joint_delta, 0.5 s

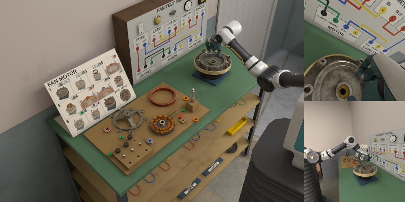R joints 47 25 70 11 -81 12, 621 -465 142, -1 1 -100, 92 -39 -1, 27, tips 16 18 107, 16 76 108, 6 44 74, -10 40 66, -21 39 59. Torso joints 344. Base. Camera -1 855 1098, 47 -58 -67, -80 -60 -4

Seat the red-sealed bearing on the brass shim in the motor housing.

R501493503491496501501t500500500i500500500m500500500r500500500l499500500 B517542550
